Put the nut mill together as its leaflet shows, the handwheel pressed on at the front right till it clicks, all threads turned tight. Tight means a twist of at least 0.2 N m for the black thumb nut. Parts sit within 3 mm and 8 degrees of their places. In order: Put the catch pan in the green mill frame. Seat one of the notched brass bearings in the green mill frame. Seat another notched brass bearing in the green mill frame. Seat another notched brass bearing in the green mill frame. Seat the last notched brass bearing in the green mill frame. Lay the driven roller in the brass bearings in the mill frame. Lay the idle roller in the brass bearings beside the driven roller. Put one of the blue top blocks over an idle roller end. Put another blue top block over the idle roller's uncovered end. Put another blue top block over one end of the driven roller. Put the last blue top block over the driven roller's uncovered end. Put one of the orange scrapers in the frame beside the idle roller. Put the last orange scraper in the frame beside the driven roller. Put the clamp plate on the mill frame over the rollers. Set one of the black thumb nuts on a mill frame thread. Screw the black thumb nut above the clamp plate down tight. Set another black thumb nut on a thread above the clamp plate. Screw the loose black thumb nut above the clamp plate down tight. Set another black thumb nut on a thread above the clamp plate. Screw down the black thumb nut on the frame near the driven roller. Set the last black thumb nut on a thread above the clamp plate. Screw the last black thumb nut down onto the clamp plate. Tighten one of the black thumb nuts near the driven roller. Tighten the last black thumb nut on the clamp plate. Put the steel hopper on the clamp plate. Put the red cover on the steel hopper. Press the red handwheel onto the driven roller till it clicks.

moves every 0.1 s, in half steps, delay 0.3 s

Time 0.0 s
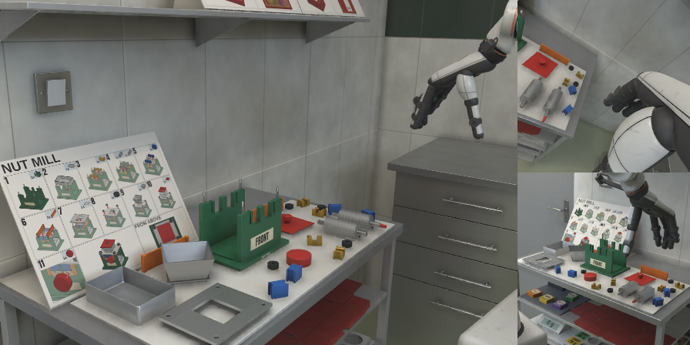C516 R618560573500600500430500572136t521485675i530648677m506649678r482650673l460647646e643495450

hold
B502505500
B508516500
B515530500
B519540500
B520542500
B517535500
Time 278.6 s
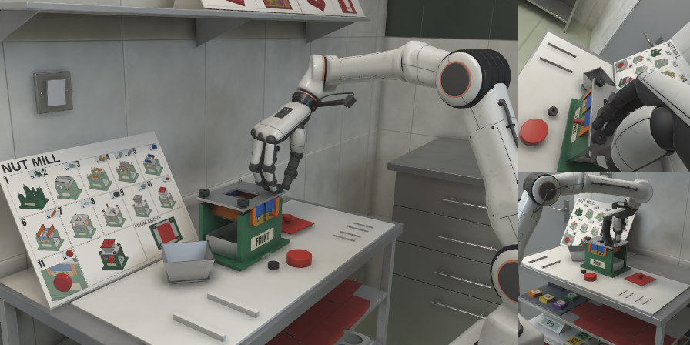C516 R514591547497600497419495441021t522545677i534587678m508589678r486557594l470556585e597521488

R504502499502536501500t503523492i498490496m500491495r500501496l500500497
R505502498502536501500t504537486i497485494m499486493r500500496l501500496
R503502497502536501500t506539484i496482493m499484492r500500496
R503500499502536501500i496482493m499483492r500500496l501501496
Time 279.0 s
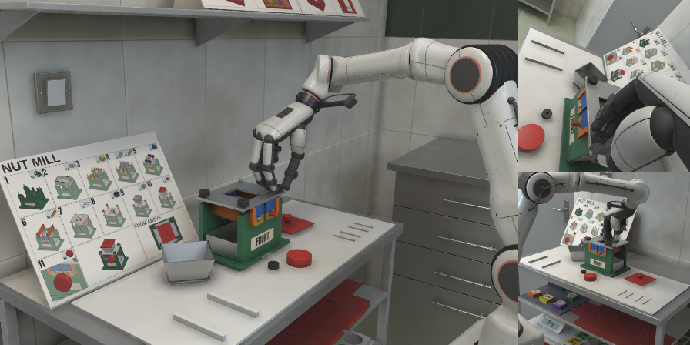C516 R514591547496600497409495458016t521547677i534583678m509585678r486557594l470556585e602517481

R501500498502536501500r500500496
R500500500503536499500t510537485r499500496l501501497
R500500500503536499500t511537485r499501496l500501497
R502500501502536501500
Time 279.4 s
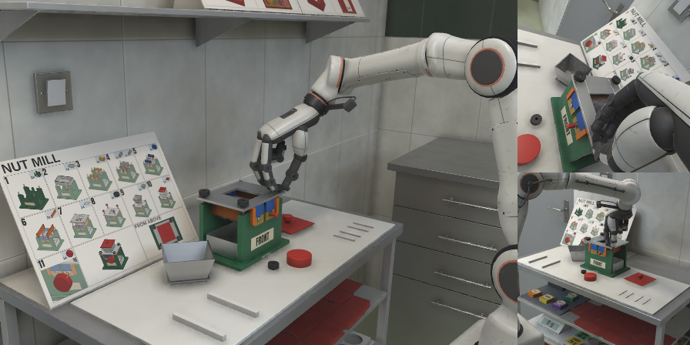C516 R514591547495600497401495484012t517550676i534582677m508585677r486557588l470556579e607514473

R502500501502536501500t512537484r500501496l500501497
R500500500502538501500
R500500500502536501500r500501497l500501497
R502500501503536499500
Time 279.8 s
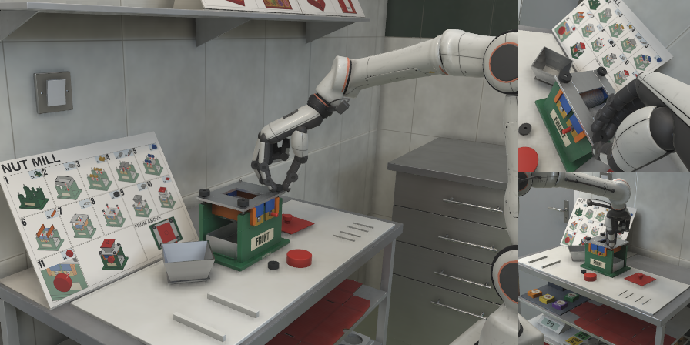C516 R514591547495600499401496511012t517550676i534582677m508585677r486558584l470558576e611512466

R502500501503536499500t512537484r500502498l500501498
R500500500503536499500
R502500501503536499500
R502500501501538498500t512537484i496482493r499502499
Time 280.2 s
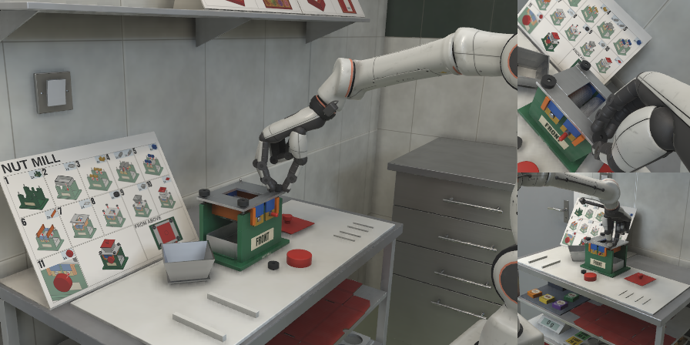C516 R514591546496600500407496537012t518550676i534582677m508585677r486558581l469559573e615511460

R502500501500538500500
R502500501500536500500
R500500500503536499500
R500500500501538498500
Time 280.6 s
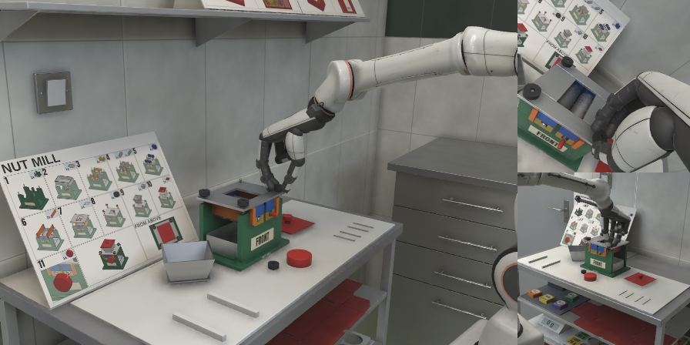C516 R514591546496600501420496560012t519550676i535582677m508585677r486561579l469559572e617510456

R502500501501536498500t513537484i495482493
R501500503501536498500
R501500503501538498500
R501500503501538498500
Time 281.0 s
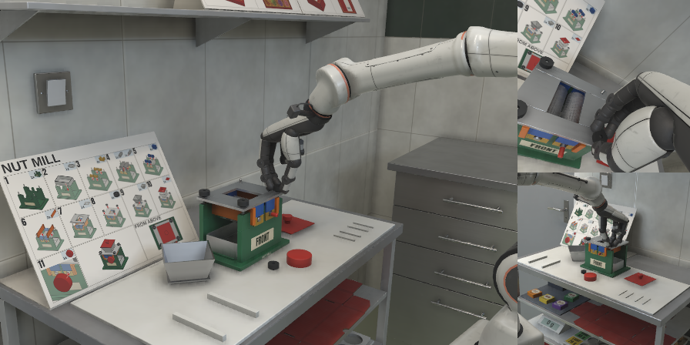C516 R514591546496600503439496579012t519550676i535582677m508585677r486561579l469559572e618510455

R501500503501534498500
R501500503501522498500t513538484i495481492m500483492
hold
R503498503498502499500
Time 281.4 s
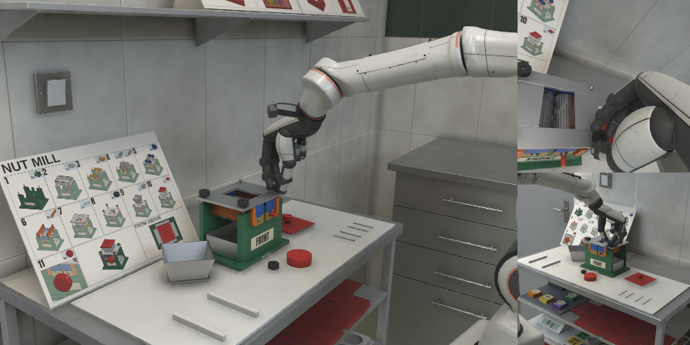C516 R514591546497600504462495592012t519550676i535582678m508584677r486561579l469559572e616511456

hold
hold
Rt510529489i496485494m499487494
Rt503510497i498495498m500496498
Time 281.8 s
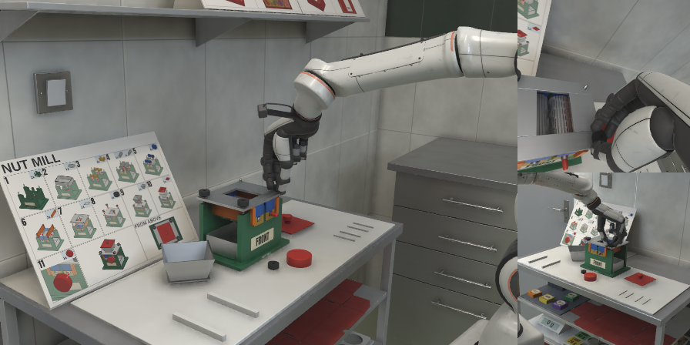C516 R514591546498600504468495594012t520550676i535582678m509584677r486561579l469559572e615511456

Rt500499500i500501500m500501500
R502498501t500499500i500501500m500502500
Rt500499500i500502500m500502500
Rt500499500i500502500m500502500
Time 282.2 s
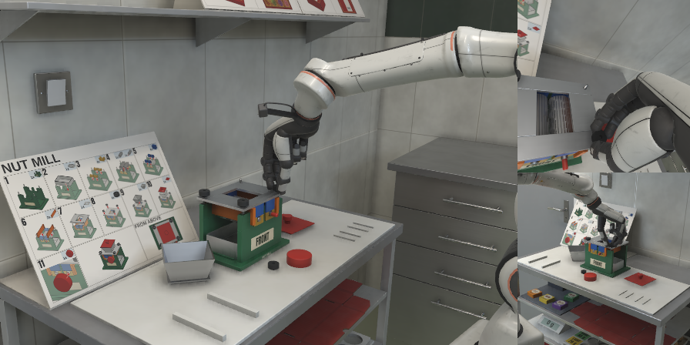C516 R514591546498600504467496594014t520549676i535583678m509584677r486561579l469559572e615511456

Rt501495500i500506500m500506500r500499502l500499502
Rt502492500i500509500m500508500
Rt502494500i499508500m500505501r500497508l501497507
Rt501497500i498503500m500501501r500498506l501498504
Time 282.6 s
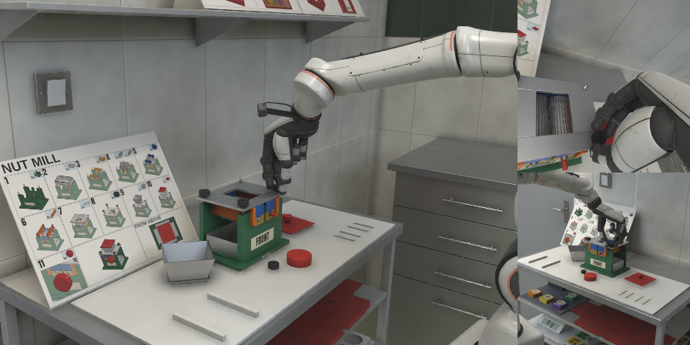C516 R514591547498600504468496595021t520545676i535586678m509588677r486561580l469559572e615511456

Rr500497506l501498508
Rt500501500r500497505
Rr500498504l501499506
Rr500500503
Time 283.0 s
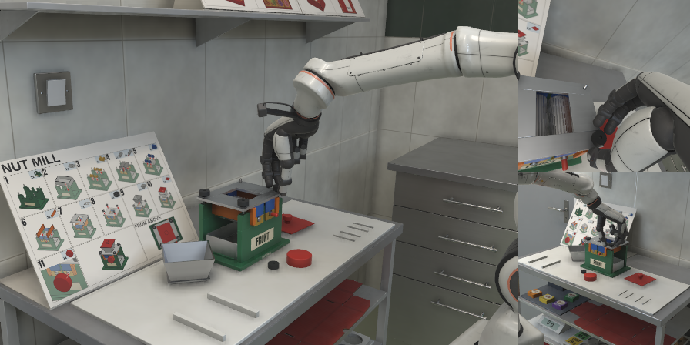C516 R514591546498600504468496595032t521539676i534593678m509593678r486558587l469556579e615511456

R502496501r500501502
R502492501500496500500r500501502
R503488499500490500500r500501502
R503490499500472500500
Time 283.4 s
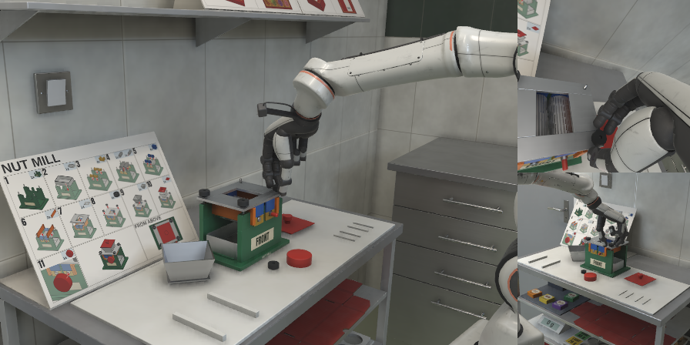C516 R514591547498600504468496595031t521540676i533593678m509592678r486556592l470555584e615511456

R503496499500452500500
R504498501500448500500
R504498501499452502500
R504496501499454502500
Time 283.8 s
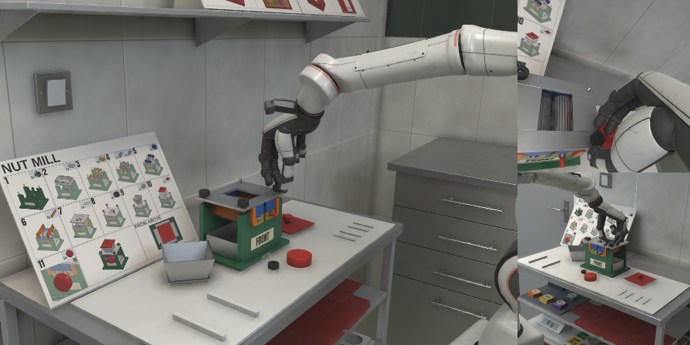C516 R514590546498600503449496586031t521540676i533592678m509592678r486557594l470555585e617510455

R504498501499454502500
R502498501499456502500
R502500501499456502500
R502500501499454502500
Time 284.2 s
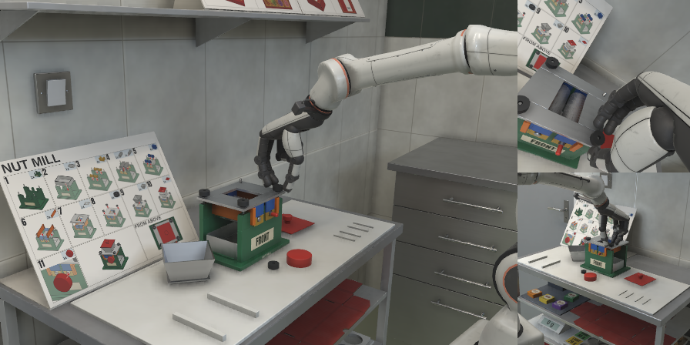C516 R514589547498600503422497563031t521540676i533592678m509592678r486557594l470555585e617510456

R501498503499450502500
R501500503497444501500
R501500503497440501500
R502502501497434501500
